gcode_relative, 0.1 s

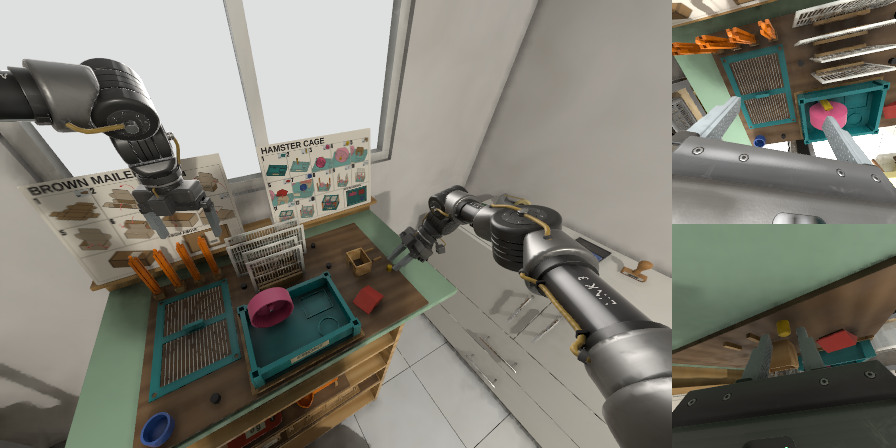R 648 -230 893, -10 63 -77, -99 -16 0, 34. L 553 307 1136, 0 0 -100, 0 -100 0, 110. Base. Camera 136 -5 1480, 78 -4 -63, -5 -100 0

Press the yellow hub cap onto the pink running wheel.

T1 G91 G1 X-0.3 Y2.8 Z-3.3
